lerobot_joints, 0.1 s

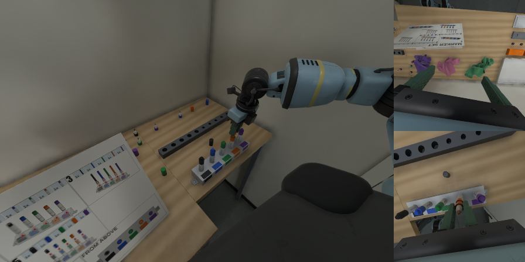R joints 140 72 -120 111 -90 74 29, 476 -392 133, 15 3 -99, 17 -99 0, 19. L joints 4 141 40 73 134 -107 19, 464 374 490, 0 0 -100, 0 100 0, 110. Torso joints 412. Base. Head -31 42. Camera 182 -43 525, 63 -38 -67, -51 -86 0
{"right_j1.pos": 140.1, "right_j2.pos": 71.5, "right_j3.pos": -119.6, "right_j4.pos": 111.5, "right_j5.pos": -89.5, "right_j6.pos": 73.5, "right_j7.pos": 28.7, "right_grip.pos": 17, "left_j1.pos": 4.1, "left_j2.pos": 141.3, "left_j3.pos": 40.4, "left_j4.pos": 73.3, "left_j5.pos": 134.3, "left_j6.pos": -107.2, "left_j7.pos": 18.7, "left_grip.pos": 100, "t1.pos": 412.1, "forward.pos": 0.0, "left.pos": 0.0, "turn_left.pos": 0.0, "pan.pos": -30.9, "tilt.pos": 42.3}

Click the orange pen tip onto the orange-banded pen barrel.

{"right_j1.pos": 140.0, "right_j2.pos": 71.5, "right_j3.pos": -119.6, "right_j4.pos": 111.5, "right_j5.pos": -89.6, "right_j6.pos": 73.4, "right_j7.pos": 28.8, "right_grip.pos": 0, "left_j1.pos": 4.1, "left_j2.pos": 141.3, "left_j3.pos": 40.4, "left_j4.pos": 73.3, "left_j5.pos": 134.3, "left_j6.pos": -107.2, "left_j7.pos": 18.7, "left_grip.pos": 100, "t1.pos": 412.1, "forward.pos": -0.1, "left.pos": -0.2, "turn_left.pos": 0.0, "pan.pos": -30.9, "tilt.pos": 42.3}
